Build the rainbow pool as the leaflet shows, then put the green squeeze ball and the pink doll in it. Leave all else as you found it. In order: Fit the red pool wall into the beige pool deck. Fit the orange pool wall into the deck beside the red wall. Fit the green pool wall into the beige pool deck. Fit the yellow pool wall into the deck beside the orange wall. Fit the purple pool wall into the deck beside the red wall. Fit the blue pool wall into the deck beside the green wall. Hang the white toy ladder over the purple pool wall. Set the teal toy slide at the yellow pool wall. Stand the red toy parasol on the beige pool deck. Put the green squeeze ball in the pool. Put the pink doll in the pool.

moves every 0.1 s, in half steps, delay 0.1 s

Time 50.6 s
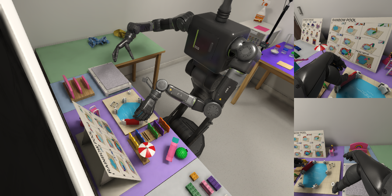C545 R477655498522576439406500466096t515488623i521606624m504606625r487607622l472604602e537634596 L505691409442581501519512598017t515469624i521438625m504437625r488437621l473434609e611671406

L577492487502540500500
L577496489502540498500
L575498489502540498500e594464426
L573500487500540498500e592452428
L575502487500540498500e592444432
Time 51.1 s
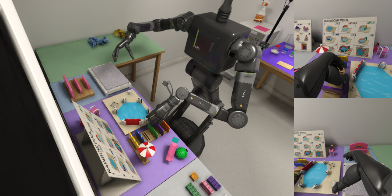C545 R477655498522576439406500466096t515488623i521606624m504606625r487607622l472604602e537634596 L525690407447582522552511584017t515469624i521438625m504437625r488437621l473434609e636664387

L575504487502540498500e589436437
L575508489502538498500e582428444
L573514487502538498500
L565522488502536498500
L547530490502526498500
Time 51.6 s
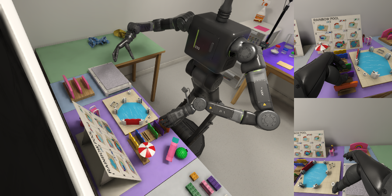C545 R477655498522576439406500466096t515488623i521606624m504606625r487607622l472604602e537634596 L544693405460583539578509562017t515469624i521438625m504437625r488437621l473434609e656646374

L528530495500516500500
L512520499
L502508498500502500500
L500500498
hold
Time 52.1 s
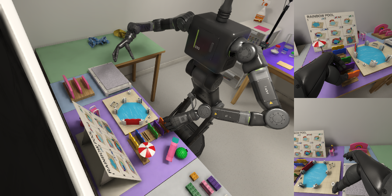C545 R477655498522576439406500466096t515488623i521606624m504606625r487607622l472604602e537634596 L548698405463583541582509556017t515469624i521438625m504437625r488437621l473434609e659644373

hold
L493512509
L486526518502498500500
L481536527
L483538524
L487534522
